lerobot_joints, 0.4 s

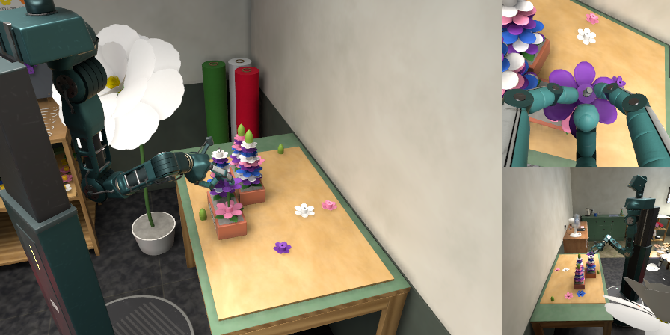R joints 65 -10 133 63 -95 69, 361 -228 962, 64 -39 -66, -59 -80 -11, 23, tips 0 -20 145, 16 9 157, 19 -11 99. Torso joints 701. Base. Camera -376 -1027 1731, 61 57 -55, 68 -74 -1
{"j1.pos": 65.2, "j2.pos": -9.7, "j3.pos": 132.7, "j4.pos": 62.7, "j5.pos": -95.5, "j6.pos": 68.8, "grip.pos": 16, "thumb_x.pos": 0.0, "thumb_y.pos": -19.6, "thumb_z.pos": 144.9, "index_x.pos": 16.4, "index_y.pos": 9.5, "index_z.pos": 156.8, "middle_x.pos": 18.5, "middle_y.pos": -10.7, "middle_z.pos": 99.1, "t1.pos": 701.4, "forward.pos": 0.0, "left.pos": 0.0, "turn_left.pos": 0.0}

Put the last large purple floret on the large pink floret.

{"j1.pos": 64.7, "j2.pos": -14.1, "j3.pos": 119.5, "j4.pos": 61.6, "j5.pos": -86.3, "j6.pos": 52.1, "grip.pos": 6, "thumb_x.pos": 0.0, "thumb_y.pos": -16.1, "thumb_z.pos": 142.9, "index_x.pos": 12.4, "index_y.pos": 7.6, "index_z.pos": 155.4, "middle_x.pos": 18.6, "middle_y.pos": -10.3, "middle_z.pos": 99.1, "t1.pos": 701.4, "forward.pos": 0.3, "left.pos": 0.0, "turn_left.pos": 0.0}
